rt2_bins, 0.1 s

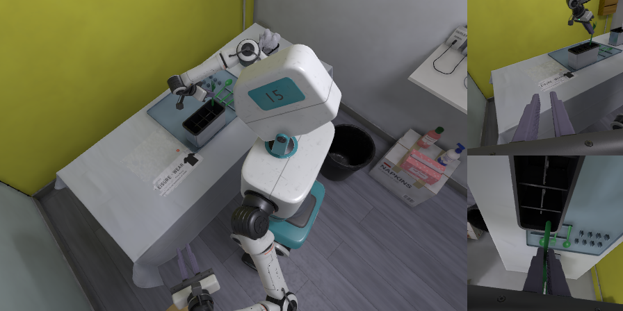R 510 -261 964, -14 -63 -77, 97 -23 0, 7. L 205 399 1047, 73 -53 -44, -59 -81 0, 20. Base. Camera -19 447 1990, 24 -40 -88, -88 -48 -1

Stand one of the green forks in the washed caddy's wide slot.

0 128 128 115 128 128 128 245 128 128 128 128 128 128 215 128 128 128
